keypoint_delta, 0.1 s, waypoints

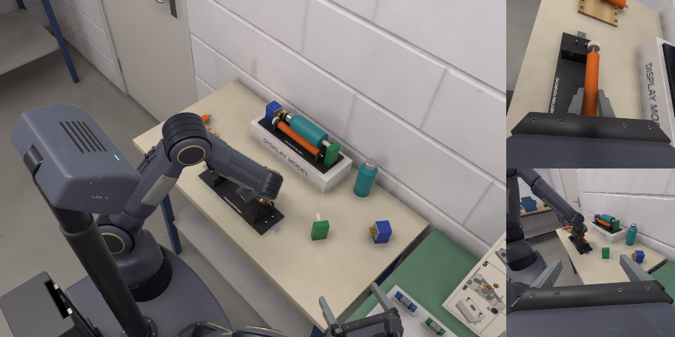R 213 907 381, -27 30 92, 96 2 27, 110. L -9 1117 836, -25 77 58, 71 -26 65, 25. Base. Camera 1176, 1 78 63, 100 -1 0

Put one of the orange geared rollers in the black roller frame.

R499500500501500501501499501 L499505500493504492509498507 B500500500
